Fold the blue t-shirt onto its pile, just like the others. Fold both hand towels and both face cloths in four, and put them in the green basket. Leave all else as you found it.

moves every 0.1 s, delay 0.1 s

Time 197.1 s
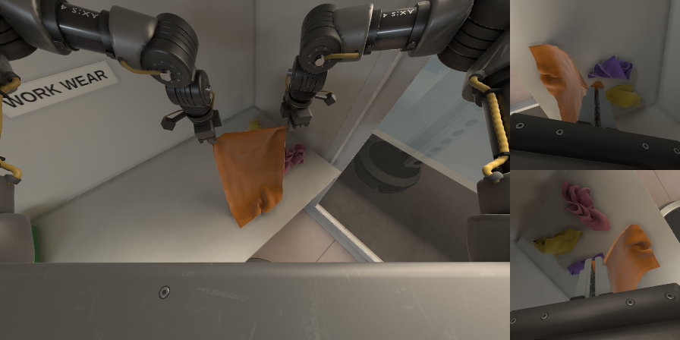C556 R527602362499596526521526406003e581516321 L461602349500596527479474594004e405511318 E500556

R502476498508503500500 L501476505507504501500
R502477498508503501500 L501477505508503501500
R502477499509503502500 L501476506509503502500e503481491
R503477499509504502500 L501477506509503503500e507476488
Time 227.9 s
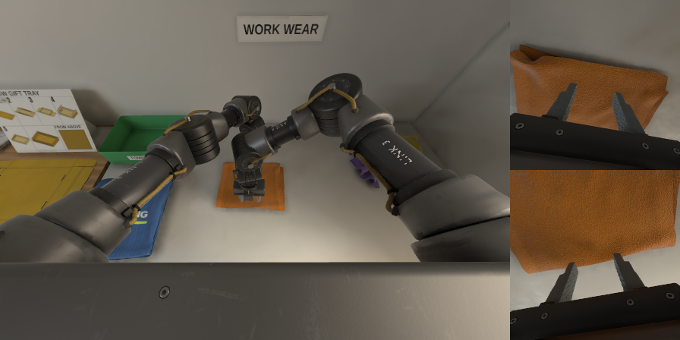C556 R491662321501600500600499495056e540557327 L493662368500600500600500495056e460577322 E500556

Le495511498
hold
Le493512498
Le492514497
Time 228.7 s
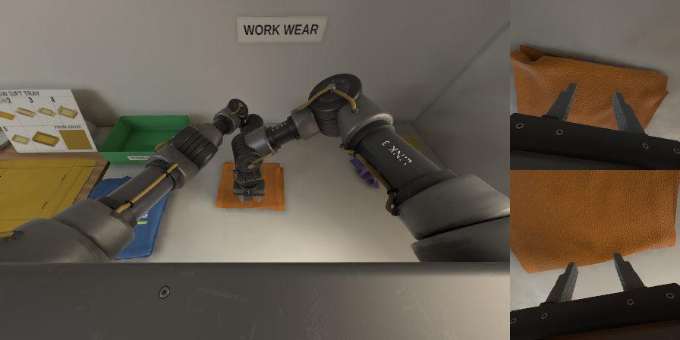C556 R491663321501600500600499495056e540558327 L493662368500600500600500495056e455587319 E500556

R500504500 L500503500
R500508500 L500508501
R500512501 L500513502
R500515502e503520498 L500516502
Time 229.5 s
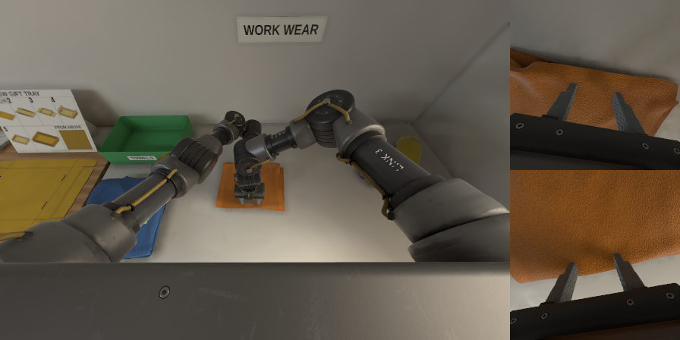C556 R491671321501600500600499495056e540567326 L493671369500600500600500495056e455592317 E500556

R499508499 L500508500
R500507500500499500497 L500507500
R500506500500499500509 L500506500500499500497
R500506500 L500505500500499500509
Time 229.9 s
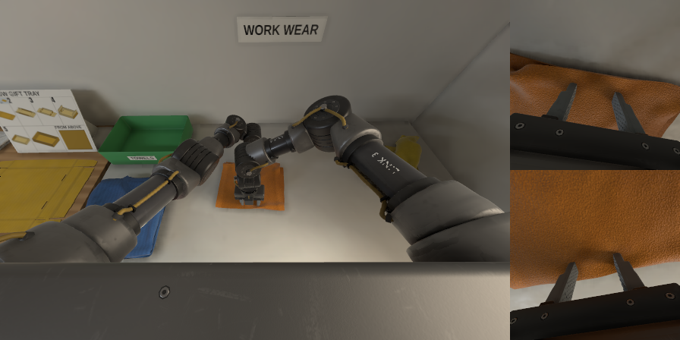C556 R491674322501600500600499496053e540569326 L493674369500600500600500495056e456593316 E500556

L500504500
L499504500
R501504500
L499504500
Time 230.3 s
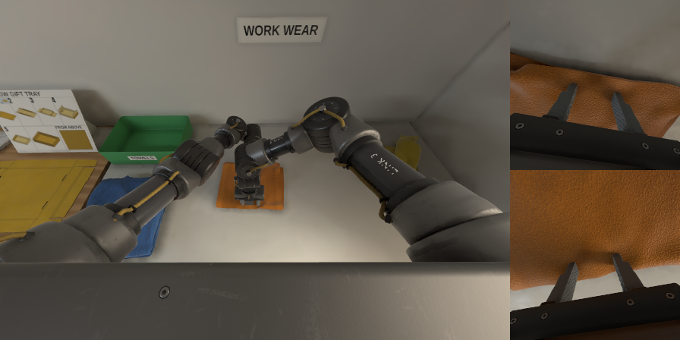C556 R491675322500600500600500496055e540569326 L494675369500600500600500495055e456593317 E500556

hold
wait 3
R501504500500500500490 L499504500500500500490
R501504500500500500490 L499504500500500500490
R501504500500500500490 L499504500500500500490
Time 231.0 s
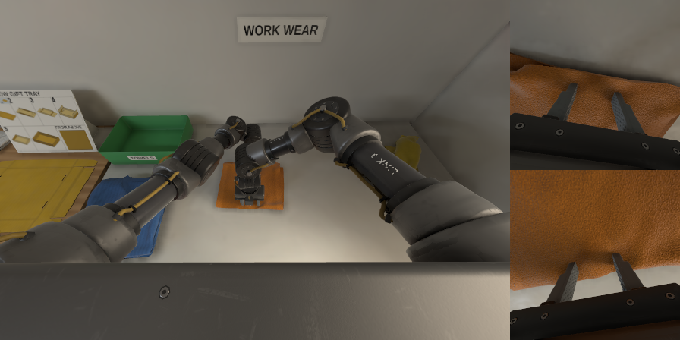C556 R491675322500600501600500496046e540569326 L494675369500600501600500495054e456593317 E500556

hold
R500504500499500500503 L499504500499500500503
hold
R500504500500500500494 L500504500500500500490
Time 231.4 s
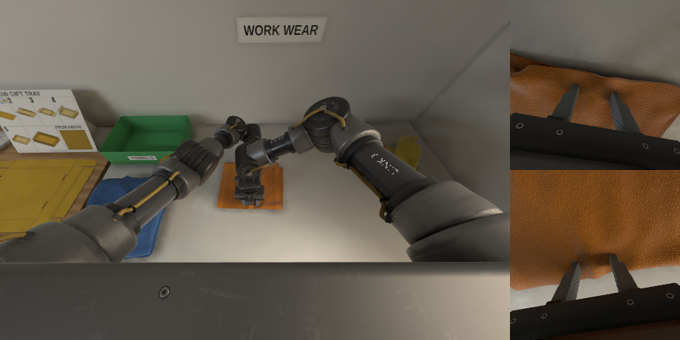C556 R491675322500600500600500496048e540569326 L493675369500600500600500495048e456593317 E500556

L500504500500500500490
R501504500 L499504500500500500490
hold
hold
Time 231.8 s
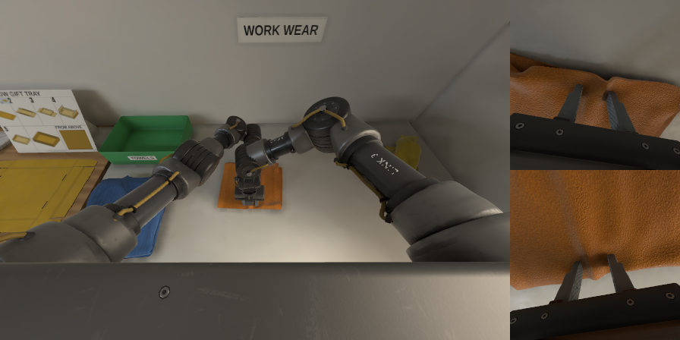C556 R491675322500600501600500496040e540569326 L494675370500600501600500495039e456593317 E500556

hold
R501504500499500500490 L499504500499500500492
R501504500499500500490
hold
hold
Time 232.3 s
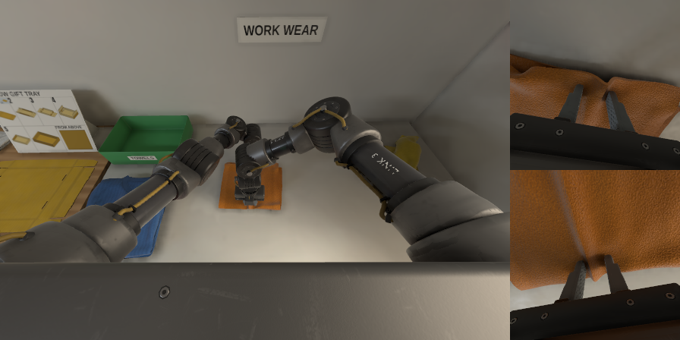C556 R491675322500600500600500496030e540569326 L493675370500600500600500495031e456592317 E500556

R500504500500501500493 L500504500500500500492
hold
hold
hold
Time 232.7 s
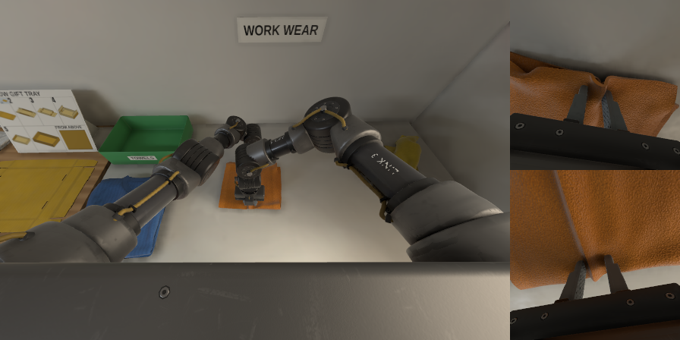C556 R491675322500600501600500495024e540569326 L494675370500600501600500495024e456593317 E500556

R501504500499500500490 L499504500500500500492
R501504500499500500490
hold
hold
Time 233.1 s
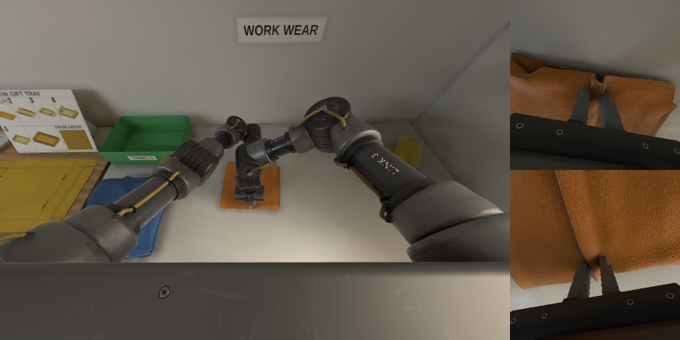C556 R491675322500600500600500495016e540569326 L494675369500600501600500495017e456593317 E500556

R501504500500500499493 L499504500499499500491
L499504500499499501491
L498504500500500501497
L498504500500500500500
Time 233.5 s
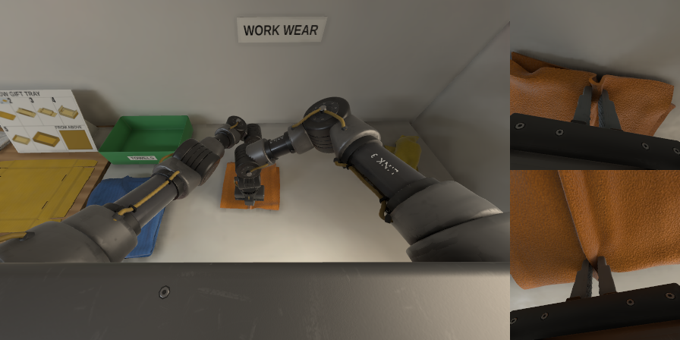C556 R491675322500600501600500495010e540569326 L494675369500600501600500495012e456592317 E500556

R500504500499499500495 L498504500500500500494
R500504500499499500495 L499504500499499500494
R501504500 L499504500499499500494
L498504500500500500500
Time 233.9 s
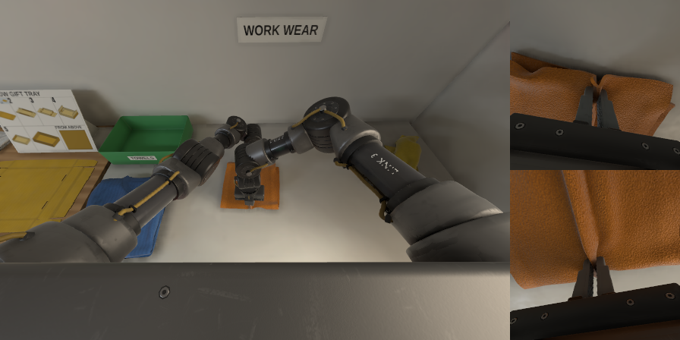C556 R491675322500600500600500496007e540569326 L494675369500600500600500495009e456592317 E500556

hold
L499504501500500500495
hold
hold
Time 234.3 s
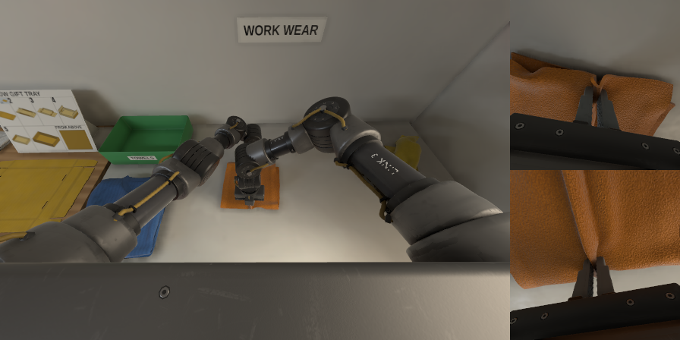C556 R491675322500600500600500496007e540569326 L494675369500600501600500495008e456593317 E500556

hold
hold
R500500500 L498500501
R500496500 L498496501
R500491500 L498491501
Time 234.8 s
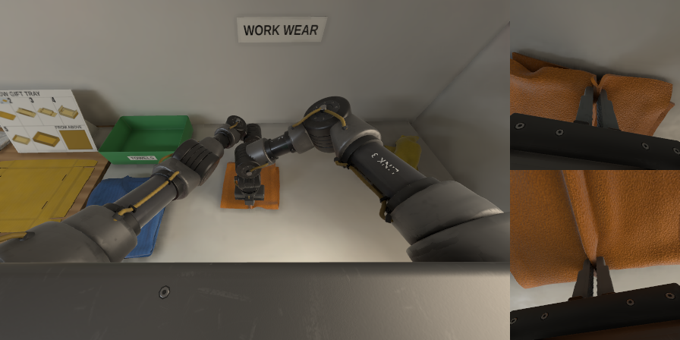C556 R491674322500600500600500496007e540569326 L493674369500600500600500495008e456593316 E500556

R500485499 L499484500
R500482499 L500481500
R499481499 L500481500e499496503
R500482499 L500481500e500495503
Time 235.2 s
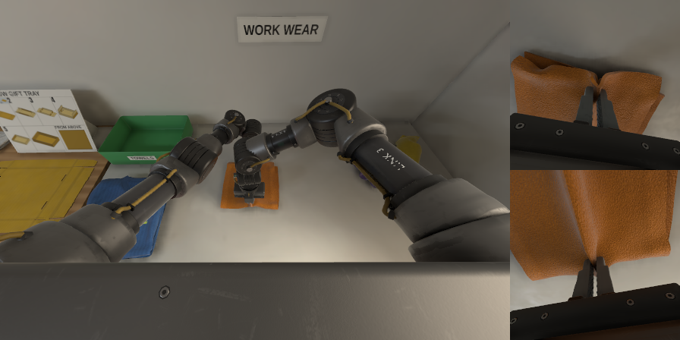C556 R491667321500600500600500496007e541564327 L493667369500600501600500495008e455591317 E500556

R500482500 L499481501e501494503
R499482500 L499480501
R499482500 L500481500
R500482499 L500481500
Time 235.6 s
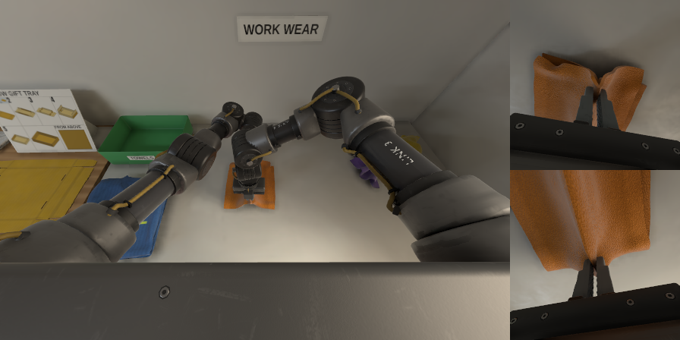C556 R491659321500600500600500496007e542558328 L493659369500600500600500495008e455588319 E500556

R500482499 L501481500e504499499
R500483499 L501481501e509514491
R499483500 L500482500e514521485
R499483500 L498483500e517518485
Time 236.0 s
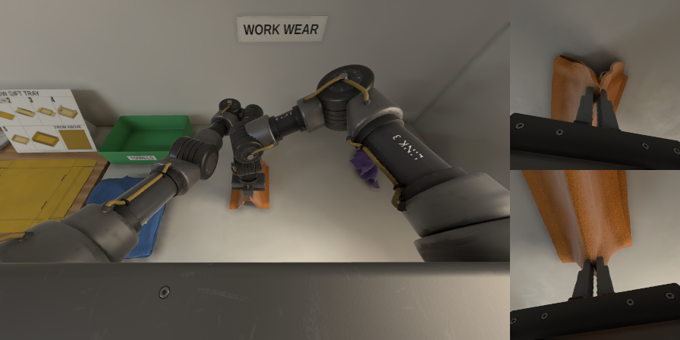C556 R491652321500600500600500496007e543552328 L494652369501600500600499495008e458592316 E500556

R500483499 L497487500e514510489
R500489499 L498493500e508504495
hold
R500500500
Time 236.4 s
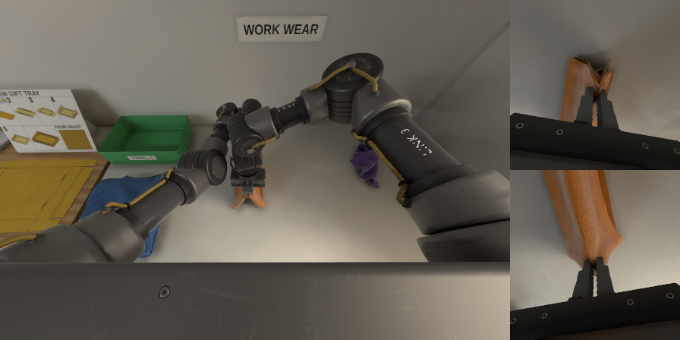C556 R490647321500600500600500496007e543549329 L493648369500600500600500495008e462594313 E500556

hold
hold
hold
hold
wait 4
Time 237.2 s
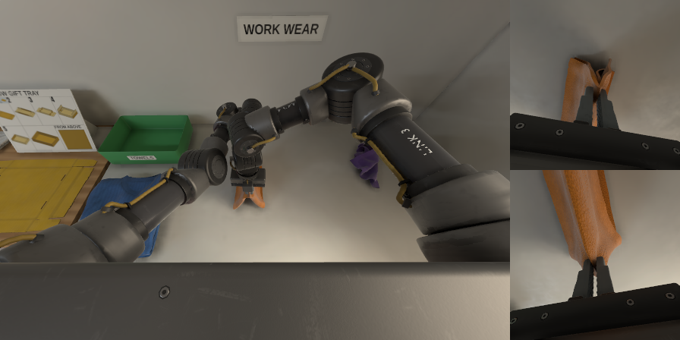C556 R490647321500600500600500496007e543549328 L493648369500600500600500495008e462594313 E500556

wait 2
R500498499 L500498500
R500492499e499489500 L500492500e500492499
R500483500e499481500 L500483500e499483500
R500477499e500477500 L500477499e500478500
R500478498e500479500 L500478499e500479500
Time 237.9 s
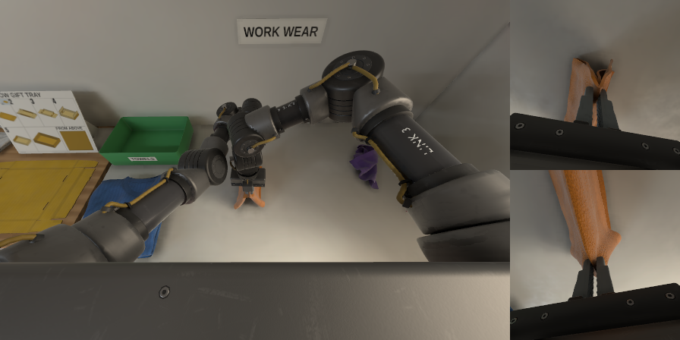C556 R490647321500600500600500496007e543547328 L493648369500600500600500495008e462593313 E500556

R500482499e500481500 L500481500e499481499
R500490500 L500490501
L500497500
hold
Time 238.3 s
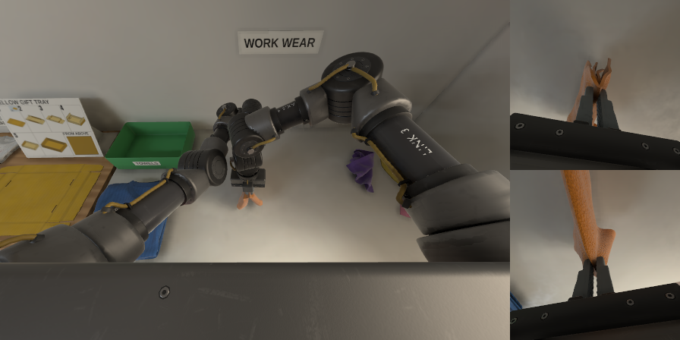C556 R490647321500600500600500496007e543549329 L493649369500600500600500495008e462595313 E500556

hold
hold
hold
hold
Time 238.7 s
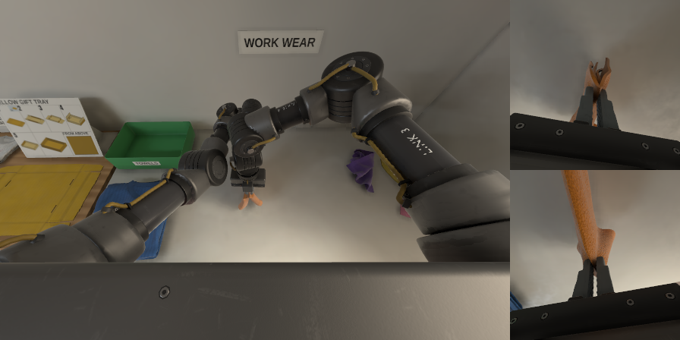C556 R490647321500600500600500496007e543548328 L493648369500600500600500495008e462594313 E500556

hold
hold
hold
hold
